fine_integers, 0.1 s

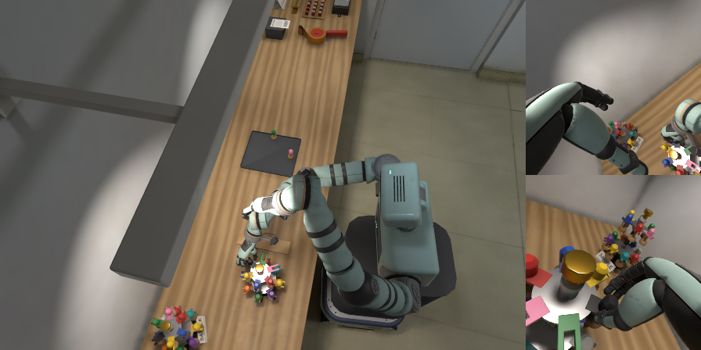R 564 129 218, -18 20 -96, 74 67 0, 25, tips 12 20 105, 18 56 106, 3 59 106. L 487 113 641, 0 0 -100, -100 0 0, 81, tips 13 10 103, 18 -89 104, 3 -90 105. Base. Camera 405 470 1498, 11 -49 -87, -99 -11 -6
56399,12923,21843,-11717,-26433,-1572,2514,1187,1996,10517,1818,5638,10630,308,5902,10552,48660,11298,64060,-22214,22212,-8,8060,1269,1031,10332,1784,-8904,10426,345,-8953,10525,0,0,0

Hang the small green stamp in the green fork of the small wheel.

57411,11974,22700,-11720,-26431,-1574,3320,1294,1643,10417,1817,6262,10538,310,6202,10552,48660,11313,64058,-22216,22214,-15,8060,1268,1031,10332,1784,-8904,10426,345,-8953,10525,1,-5,0
